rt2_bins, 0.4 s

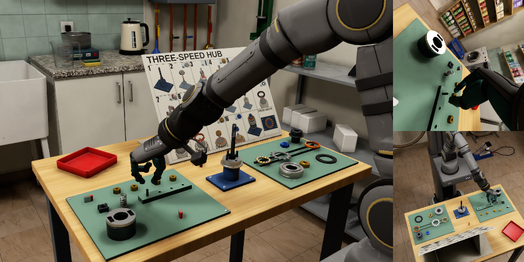R 501 155 50, 30 -17 -94, 49 87 0, 4, tips 12 27 105, 13 51 105, 5 37 62. Base. Camera -116 465 422, 77 -54 -36, -56 -83 3

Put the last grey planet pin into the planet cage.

0 128 128 124 128 128 128 241 128 128 128 128 128 128 128 128 128 128 128 128
